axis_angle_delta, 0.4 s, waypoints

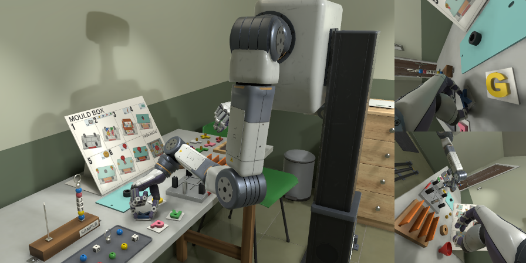R 395 -287 155, 50 27 -83, 5 94 33, 15, tips 15 32 125, 24 61 125, 6 62 125, -10 40 66, -22 39 60. L 400 229 16, -27 46 -85, -86 -51 0, 18, tips 15 -23 124, 15 -70 125, 7 -43 71, -10 -40 63, -21 -39 57. Base. Camera -198 970 574, 46 -83 -30, -87 -49 1

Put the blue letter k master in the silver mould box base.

right position: 0.0 0.0 0.0; thumb: 0.0 0.0 0.0; index: 0.0 0.0 0.0; middle: 0.0 0.0 0.0; ring: 0.0 0.0 0.0; little: 0.0 0.0 0.1
left position: -0.1 -2.1 6.4; rotation: -0.27 0.03 -0.96 2.8; gripper: 0.4; thumb: 0.1 -0.4 -0.1; index: 0.1 0.4 -0.1; middle: 0.0 0.0 -0.4; ring: 0.0 -0.1 -0.3; little: 0.0 -0.1 -0.3
base: 0.0 0.0 0.0
